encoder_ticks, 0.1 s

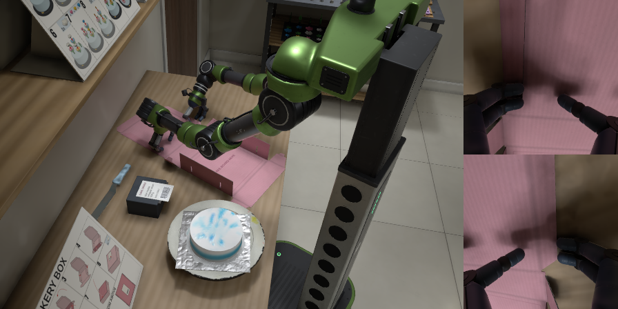R joints 3 35 46 52 -87 82, 658 -134 5, -1 21 -98, -1 -98 -21, 44, tips 0 -31 130, 12 30 130, -12 31 130. L joints -9 35 50 41 -80 93, 659 57 6, 1 -2 -100, 0 -100 2, 46, tips 0 32 129, 12 -31 131, -12 -31 130. Torso joints 638. Base. Camera -281 1068 1221, 38 -63 -68, -83 -56 5
2079,2448,2577,2639,1060,2986,44,0,-31,130,12,30,130,-12,31,130,1948,2449,2611,2515,1139,3108,46,0,32,129,12,-31,131,-12,-31,130,638,0,0,2048

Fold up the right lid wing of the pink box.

2071,2455,2558,2642,1071,2984,45,0,-31,130,12,30,131,-12,30,130,1952,2455,2576,2532,1153,3082,50,0,32,129,12,-35,135,-12,-34,135,637,0,0,2048
